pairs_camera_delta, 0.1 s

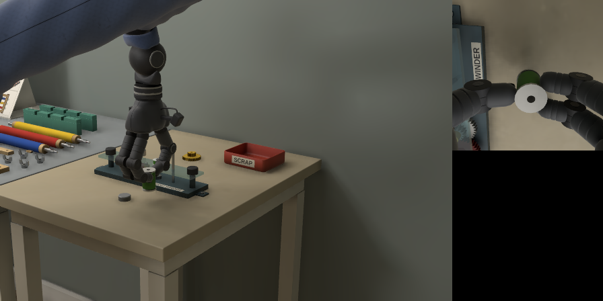R -168 59 1358, -2 96 28, -55 23 -81, 21, tips 0 -22 157, 15 21 160, -15 21 159. Base. Camera 506, 2 -96 -29

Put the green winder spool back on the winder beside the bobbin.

position x=+15 y=-44 z=+17 rotation rx=-0.1 ry=+0.0 rz=+0.0 grip=-15 thumb thumb_x=+0 thumb_y=+4 thumb_z=-2 index index_x=+0 index_y=-5 index_z=-2 middle middle_x=+0 middle_y=-4 middle_z=-1 | base forward=+0 left=+0 turn_left=+0.0
